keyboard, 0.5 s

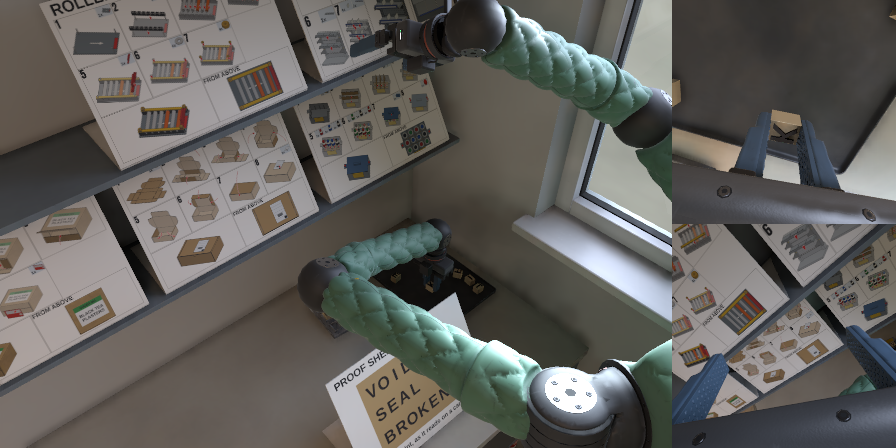R 58 497 981, -61 51 60, 79 46 41, 110. L 218 1372 1228, 0 100 0, 71 0 -70, 25. Base. Camera 1442, -3 67 74, 100 5 0

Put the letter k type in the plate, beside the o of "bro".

L> a56 r17 s17 q40 x25
